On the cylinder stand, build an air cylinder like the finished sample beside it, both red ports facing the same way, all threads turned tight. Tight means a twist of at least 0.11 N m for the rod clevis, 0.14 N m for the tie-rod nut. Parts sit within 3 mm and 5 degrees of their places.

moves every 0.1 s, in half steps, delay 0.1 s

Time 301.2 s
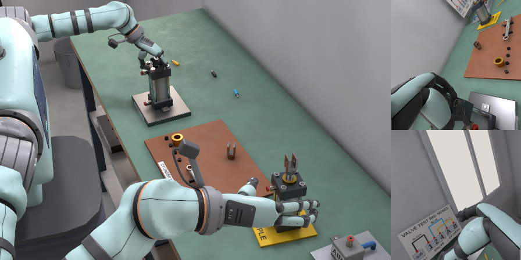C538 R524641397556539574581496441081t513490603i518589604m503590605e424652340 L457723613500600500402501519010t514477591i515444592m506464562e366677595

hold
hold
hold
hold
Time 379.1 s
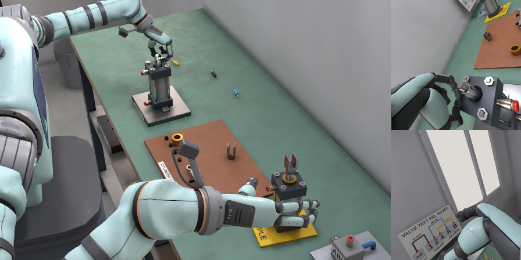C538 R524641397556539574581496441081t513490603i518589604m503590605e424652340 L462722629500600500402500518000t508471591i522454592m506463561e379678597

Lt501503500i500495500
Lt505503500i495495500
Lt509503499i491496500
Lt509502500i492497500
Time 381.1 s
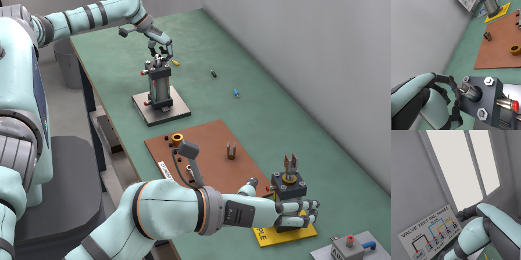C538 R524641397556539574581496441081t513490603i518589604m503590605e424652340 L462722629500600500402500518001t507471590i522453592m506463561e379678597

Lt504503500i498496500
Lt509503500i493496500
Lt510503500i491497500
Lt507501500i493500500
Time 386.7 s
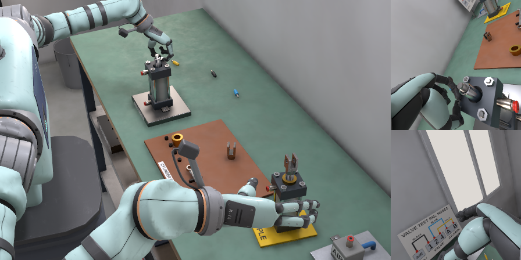C538 R524641397556539574581496441081t513490603i518589604m503590605e424652340 L462722628500600500402500518001t509471590i521453592m506463561e379678597

Lt495503500i503497500
Lt497503500i502496500
Lt502503500i498495500
Lt508503500i494495500
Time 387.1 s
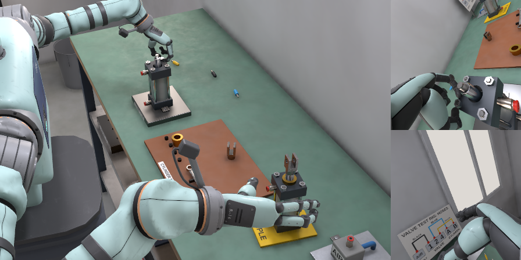C538 R524641397556539574581496441081t513490603i518589604m503590605e424652340 L463722629500600500402500518004t505473590i524451592m506463561e379678597

Lt510503500i491497500
Lt508501499i493499499
Lt505497499i497504499
Lt502493498i500509498
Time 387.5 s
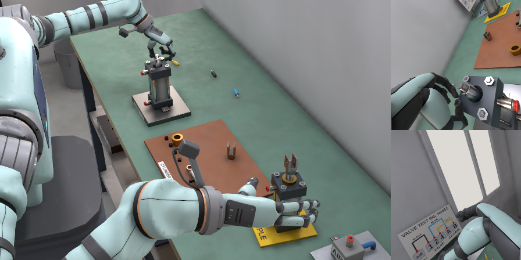C538 R524641397556539574581496441081t513490603i518589604m503590605e424652340 L463722629500600500402500518009t514476590i516447592m506463561e379678597

Lt500491498i501511497
Lt498492498
hold
Lt498492497i502508496
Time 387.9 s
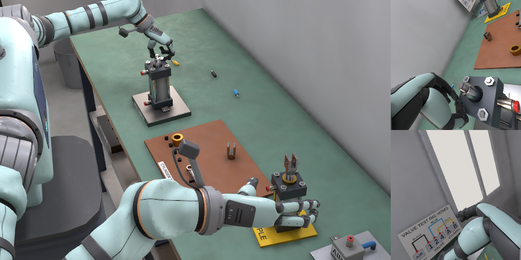C538 R524641397556539574581496441081t513490603i518589604m503590605e424652340 L463722629500600500402500518004t515474590i515451592m506463561e379678597

Lt498492496
Lt498491496i503509495
Lt497491496
Lt498490497
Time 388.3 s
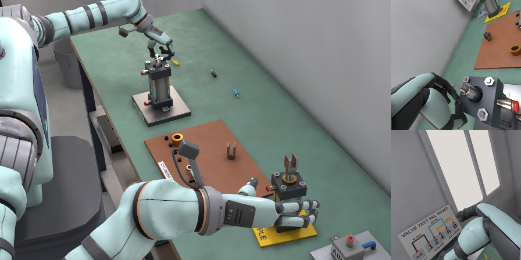C538 R524641397556539574581496441081t513490603i518589604m503590605e424652340 L463722629500600500402500518004t514473591i516451593m506463561e379678597

Lt499490497i500509496
Li499509496
Lt497500500i503501500
Lt496503500i504498500
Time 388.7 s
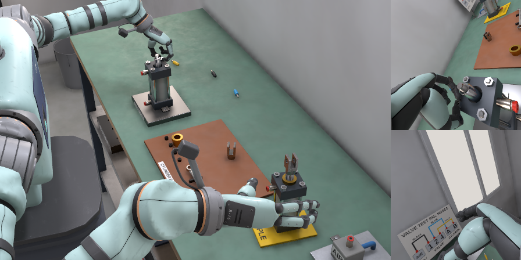C538 R524641397556539574581496441081t513490603i518589604m503590605e424652340 L462722628500600500402500518000t508471590i521453592m506463561e379678597

Li503496500
Lt500503500i500495500
Lt505503500i495495500
Lt510503500i492496500
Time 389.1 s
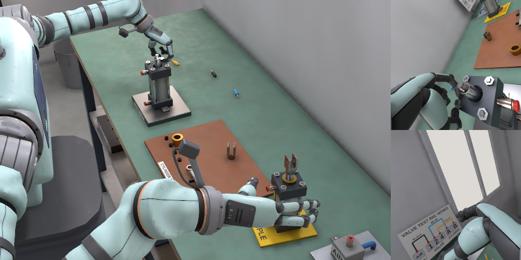C538 R524641397556539574581496441081t513490603i518589604m503590605e424652340 L463723629500600500402500518004t505473590i524450592m506463561e379678597

Lt509503500i492498500
Lt506499499i495502499
Lt503495498i499507498
Lt501491498i501511497
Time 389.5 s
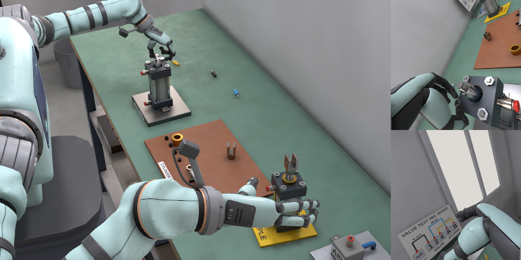C538 R524641397556539574581496441081t513490603i518589604m503590605e424652340 L463722629500600500402500518009t515476590i515447592m506463561e379678597

Lt499492498i502510497
Lt498492498
hold
Lt498492497
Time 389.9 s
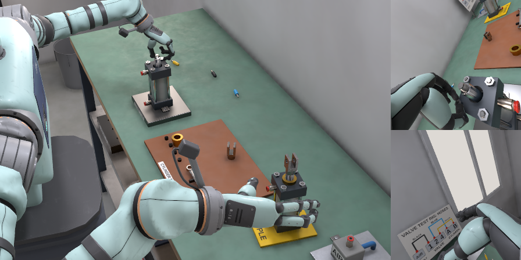C538 R524641397556539574581496441081t513490603i518589604m503590605e424652340 L463722629500600500402500518004t515474590i516451593m506463561e379678597

Lt498491496
Lt498491496i502509495
Lt498490496
hold
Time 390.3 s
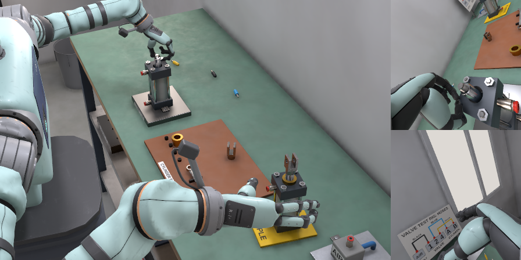C538 R524641397556539574581496441081t513490603i518589604m503590605e424652340 L463722628500600500402500518004t512473591i517451593m506463561e379678597

Lt500490497i499509496
Lt497499500i502502500
Lt496502500i504499500
Lt496503500i504497500
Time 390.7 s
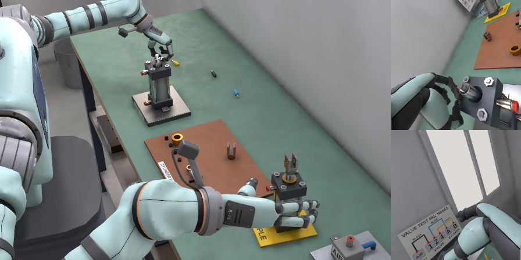C538 R524641397556539574581496441081t513490603i518589604m503590605e424652340 L462722628500600500402500518000t508471590i521453593m506463561e379678597

Lt498503500i502496500
Lt503503500i497495500
Lt508503500i492496500
Lt510503500i491497500
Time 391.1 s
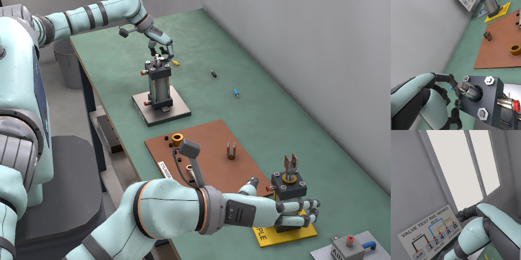C538 R524641397556539574581496441081t513490603i518589604m503590605e424652340 L463723629500600500402500518004t505474590i524450592m506463561e379678597

Lt508501499i494500499
Lt504497499i498505498
Lt501492498i500509497
Lt500490498i501510497
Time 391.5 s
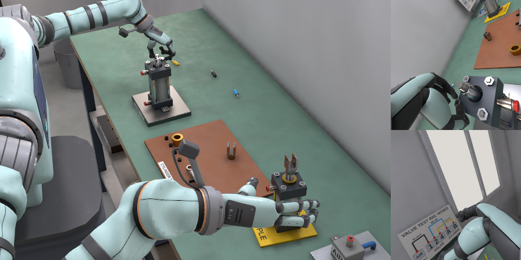C538 R524641397556539574581496441081t513490603i518589604m503590605e424652340 L463722629500600500402500518007t515476590i515448592m506463561e379678597

Lt498492498
Li502508497
Lt498492497
Lt498492497
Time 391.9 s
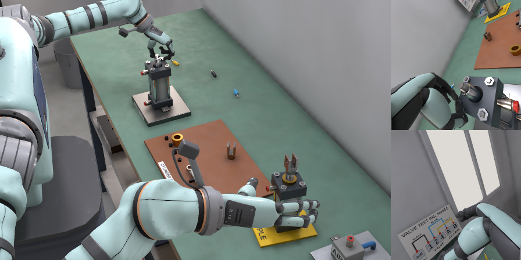C538 R524641397556539574581496441081t513490603i518589604m503590605e424652340 L463722629500600500402500518004t515473590i515451592m506463561e379678597

Lt498491496i502509495
Lt498491496
Lt498490497i501510496
hold
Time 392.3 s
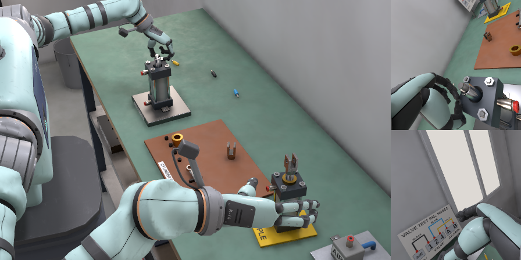C538 R524641397556539574581496441081t513490603i518589604m503590605e424652340 L462722629500600500402500518003t511473591i519451592m506463561e379678597

Lt500490497i499509496
Lt501495498i500505497
Lt498500499i502500498
Lt496503500i503496500
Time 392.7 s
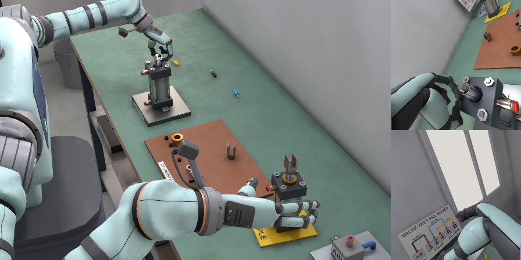C538 R524641397556539574581496441081t513490603i518589604m503590605e424652340 L462722628500600500402500518000t508471591i522454593m506463561e379678597

Lt497503500
Lt501504500i499495501
Lt507503500i495496500
Lt509503500i492496500
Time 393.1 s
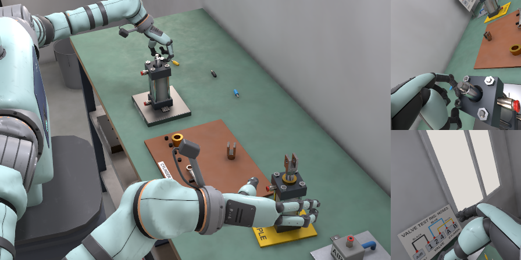C538 R524641397556539574581496441081t513490603i518589604m503590605e424652340 L463723629500600500402500518004t505473590i524450592m506463561e379678597

Lt499500500i501500500
Lt500501500i499499500m500500501
Lt503501500i497498499m500501502
Li495497499
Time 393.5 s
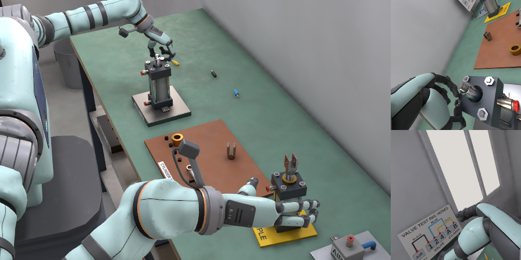C538 R524641397556539574581496441081t513490603i518589604m503590605e424652340 L463722629500600500402500518008t509475590i520447592m506463561e379678597

hold
L498500499i498499500
hold
hold
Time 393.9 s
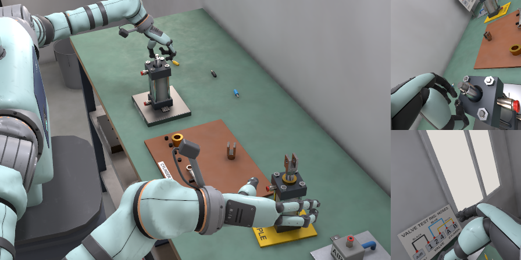C538 R524641397556539574581496441081t513490603i518589604m503590605e424652340 L463723629500600500402500518010t514476590i515444592m506464563e379678597

hold
Lt500495500i500505500
hold
Li501505500
Lt500502500i501505500
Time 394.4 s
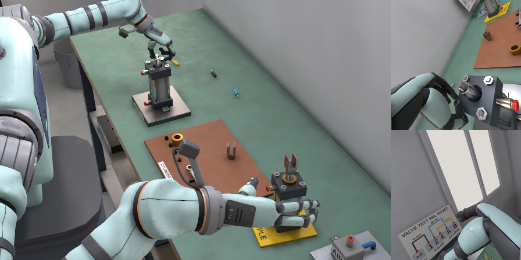C538 R524641397556539574581496441081t513490603i518589604m503590605e424652340 L462723629500600500402500518005t515473590i515448592m506464563e379678597

Lt500503500i500503500
Lt500500499i500502499m500500499
Lt500497498i500503497m500500498
Lt500497499m500500497
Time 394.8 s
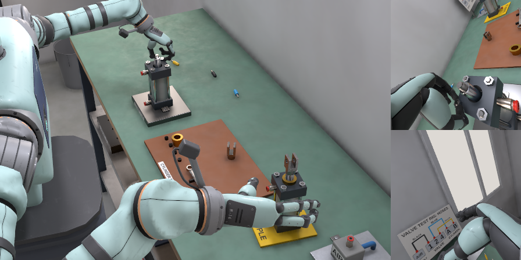C538 R524641397556539574581496441081t513490603i518589604m503590605e424652340 L463723629500600500402500518005t514475590i515451592m506464562e379678597

Li500503499
Lm500500497
Lm500500497
hold
Lt501497499i501503498m500500498
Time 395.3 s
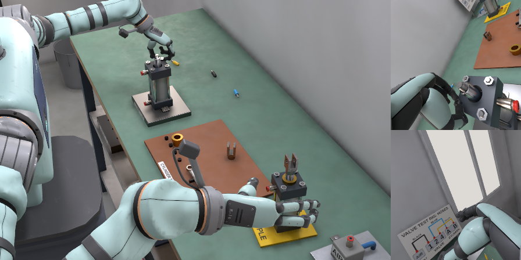C538 R524641397556539574581496441081t513490603i518589604m503590605e424652340 L463723629500600500402500518004t514474590i515451592m506464557e379678597

hold
Li501504498m500499498
Lt500497499
hold
Lt500496499
Lm500500499
Li500505498
hold
Li501505498m500500499
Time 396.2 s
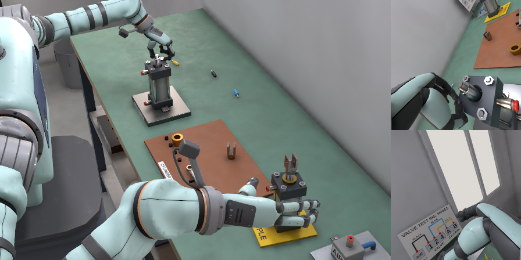C538 R524641397556539574581496441081t513490603i518589604m503590605e424652340 L463723629500600500402500518004t515473590i515450592m506463554e379678597

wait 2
Li500503498m500500501
Lt500502500i500496500m500500502
Lt500503500i500495500m500500503
Lt501503500i500496500m500500503
L500498500i499498500
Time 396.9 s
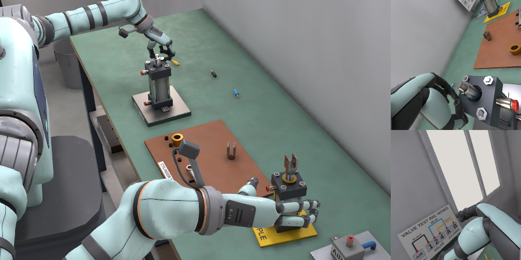C538 R524641397556539574581496441081t513490603i518589604m503590605e424652340 L462723629500600500402500518007t515475590i515448592m506463555e379678597

Lm500500502
Lt501500500
Lt500497499i500503499
Lt500493498i501508498m500500501
Lt500490497i502511497
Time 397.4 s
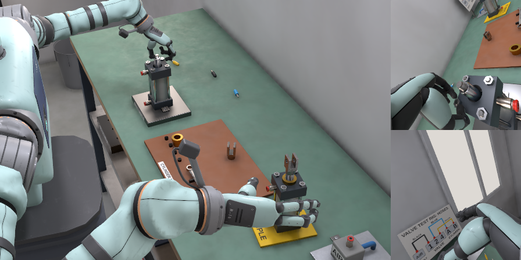C538 R524641397556539574581496441081t513490603i518589604m503590605e424652340 L463723629500600500402500518009t516476590i515446592m506463558e379678597

Lt499492498m500500501
Lt498492498i501508497
Li502508496
hold
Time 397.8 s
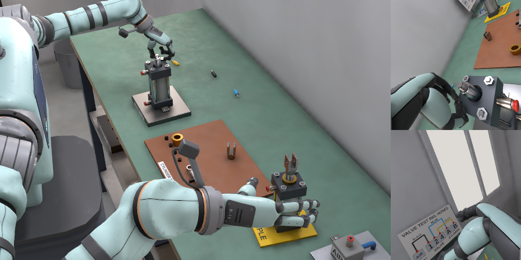C538 R524641397556539574581496441081t513490603i518589604m503590605e424652340 L463723629500600500402500518004t515473590i515450592m506463559e379678597

Lt498492497i503509496
Lt498491496
Lt498491496i501509496m500500501
Lt499490496i500509496
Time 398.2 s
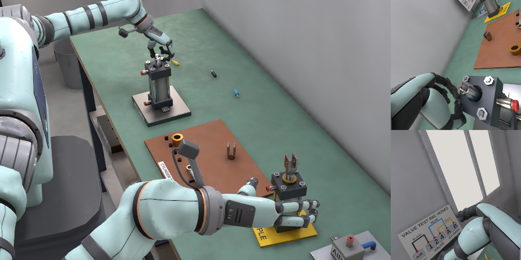C538 R524641397556539574581496441081t513490603i518589604m503590605e424652340 L462723629500600500402500518003t512472591i519451592m506463559e379678597

hold
Lt497499500i502500500
Lt496502500i503497500
Lt496503500i503496500
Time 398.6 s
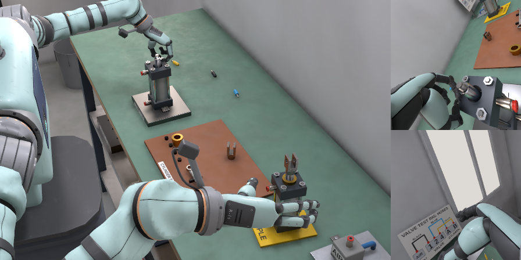C538 R524641397556539574581496441081t513490603i518589604m503590605e424652340 L462723628500600500402500518000t508471590i522454592m506463560e379678597

Lt500503500i501495500
Lt505503500i496495500
Lt509503500i492496500
Lt510503500i491497500
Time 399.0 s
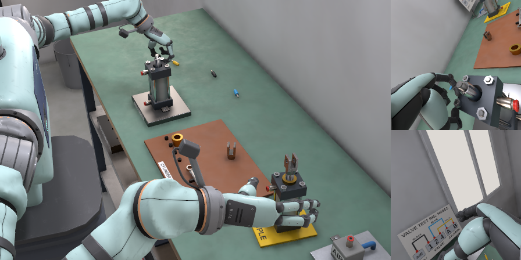C538 R524641397556539574581496441081t513490603i518589604m503590605e424652340 L463723629500600500402500518005t506474590i523448592m506463560e379678597

Lt507500500i495501500
Lt503496499i498506499
Lt501491498i501510498
Lt498491497i501510497
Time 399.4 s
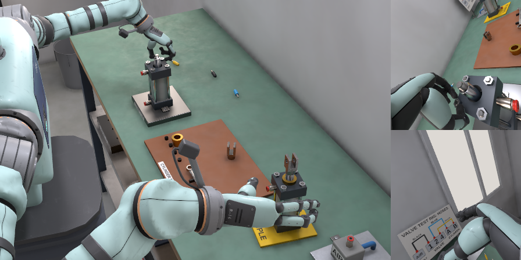C538 R524641397556539574581496441081t513490603i518589604m503590605e424652340 L463723629500600500402500518008t516475590i515447592m506463560e379678597

hold
hold
Lt498492497i502508496
Li503509496
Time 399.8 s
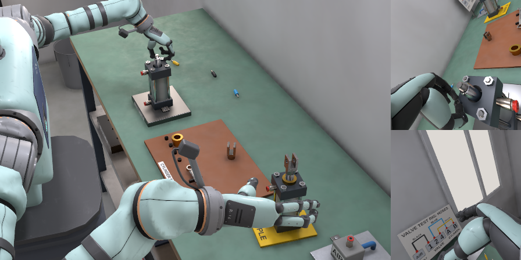C538 R524641397556539574581496441081t513490603i518589604m503590605e424652340 L462723628500600500402500518004t515473590i515450592m506463560e379678597

Lt497491497
hold
Lt499490497i500509496
hold
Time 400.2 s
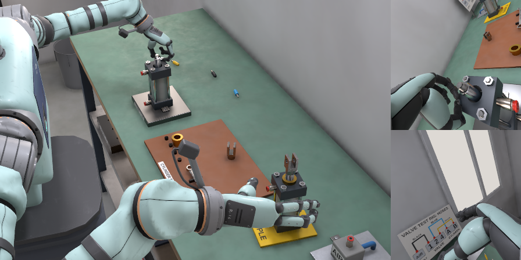C538 R524641397556539574581496441081t513490603i518589604m503590605e424652340 L462723628500600500402500518003t511472591i519451592m506463560e379678597

Lt498499500i503502500
Lt497501500i504499500
Lt495503500i504497500
Lt497503499i502496499
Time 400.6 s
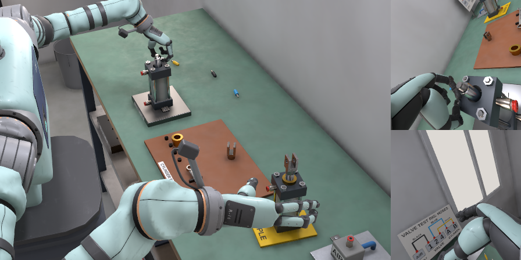C538 R524641397556539574581496441081t513490603i518589604m503590605e424652340 L462723629500600500402500518001t508471591i522453592m506463560e379678597

Lt502503499i498495499
Lt508503500i493495500
Lt511503500i491496500
Lt508501500i493499500
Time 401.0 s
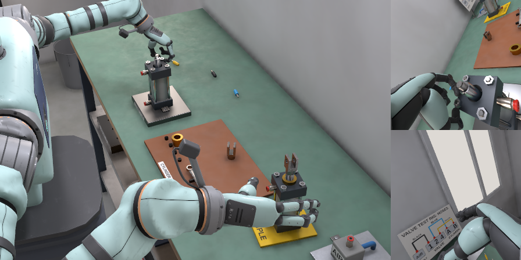C538 R524641397556539574581496441081t513490603i518589604m503590605e424652340 L463723629500600500402500518007t508475590i522447592m506463560e379678597

Lt504497499i497504499
Lt501493498i500509498
Lt500490497i501511497
Lt499492498
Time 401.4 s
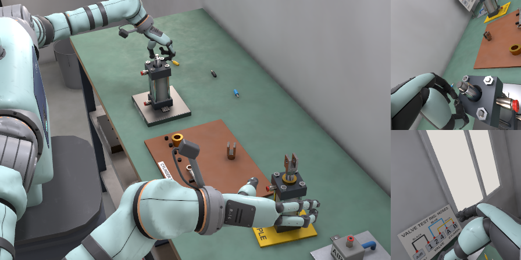C538 R524641397556539574581496441081t513490603i518589604m503590605e424652340 L463723629500600500402500518007t515475590i515448591m506463560e379678597

Lt498492498
Lt498492497i502508496
Lt498492497
Lt498492497i503509496
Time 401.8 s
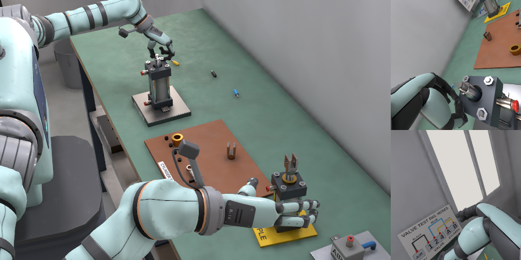C538 R524641397556539574581496441081t513490603i518589604m503590605e424652340 L462723629500600500402500518004t514473590i515450592m506463560e379678597

Lt498491496
Lt498491496
Lt499490496i500509496
hold
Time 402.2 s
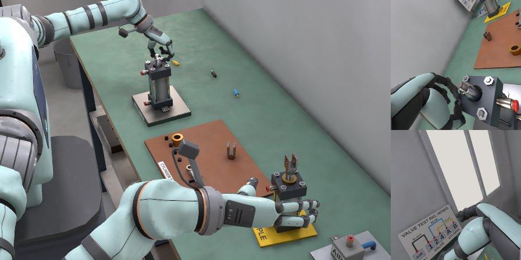C538 R524641397556539574581496441081t513490603i518589604m503590605e424652340 L462722629500600500402500518003t511472591i519451592m506463560e379678597

Lt496499500i503501500
Lt496502500i504498500
Li504497500
Lt500503500i500495500
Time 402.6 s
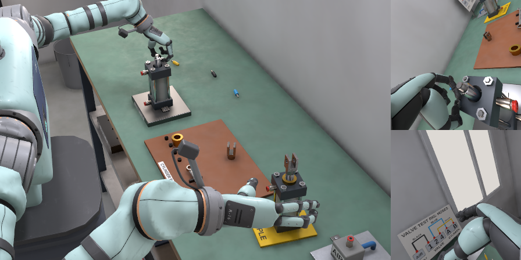C538 R524641397556539574581496441081t513490603i518589604m503590605e424652340 L462723628500600500402500518001t506471590i522452592m506463560e379678597

Lt505503500i495495500
Lt509503500i491496500
Lt510503500i492498500
Lt506500499i495502499
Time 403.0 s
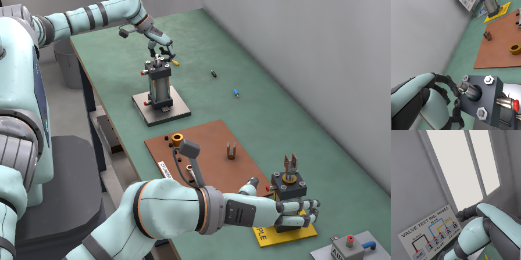C538 R524641397556539574581496441081t513490603i518589604m503590605e424652340 L463723629500600500402500518007t510475590i520447592m506463560e379678597

Lt503495498i499507498
Lt500491497i501510497
Lt499491498i502510497
hold
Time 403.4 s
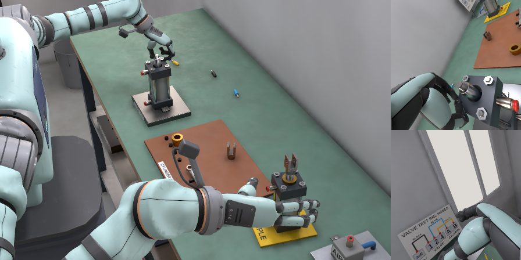C538 R524641397556539574581496441081t513490603i518589604m503590605e424652340 L463723629500600500402500518004t516473589i515450591m506463560e379678597

Lt498492498
Lt498492497
Lt498492497i502508496
Lt497492497
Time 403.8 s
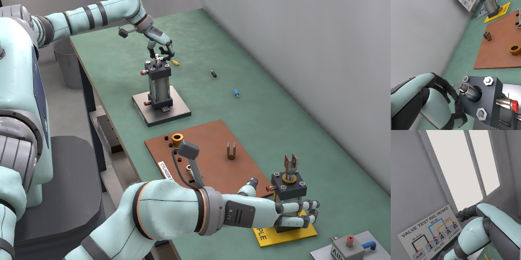C538 R524641397556539574581496441081t513490603i518589604m503590605e424652340 L462722628500600500402500518003t514472590i516451592m506463560e379678597

Lt498491497i502509496
Lt498491497
hold
Lt496499500i502501500
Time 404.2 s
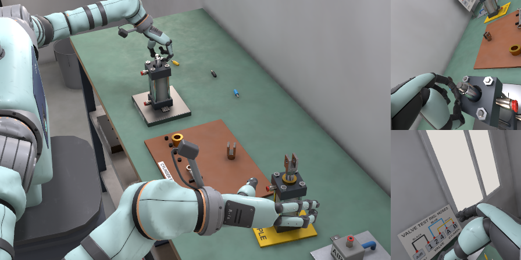C538 R524641397556539574581496441081t513490603i518589604m503590605e424652340 L462722628500600500402500518001t510472590i520452592m506463560e379678597

Lt495501500i503498500
Lt495502500i504496500
Lt499503500i502495500
Lt504503500i497495500
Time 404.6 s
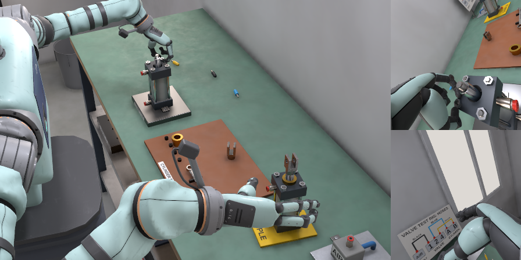C538 R524641397556539574581496441081t513490603i518589604m503590605e424652340 L463723629500600500402500518003t505472590i524451592m506463560e379678597

Lt509503500i493496500
Lt510503500i491497500
Lt507501500i494500500
Lt503497499i497505499
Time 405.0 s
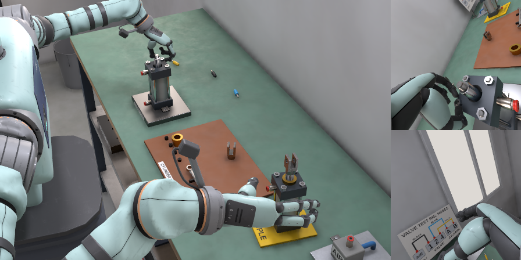C538 R524641397556539574581496441081t513490603i518589604m503590605e424652340 L463723629500600500402500518009t514476590i517446592m506463560e379678597

Lt501492498i500510497
Lt500490497i501510496
Lt499493498
Lt498493497i501507497
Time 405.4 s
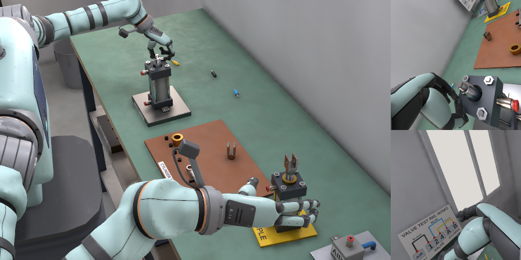C538 R524641397556539574581496441081t513490603i518589604m503590605e424652340 L463723629500600500402500518003t515473590i515451591m506463560e379678597

Li502507497
Lt498492497i502508497
Li503508497
Lt498491497
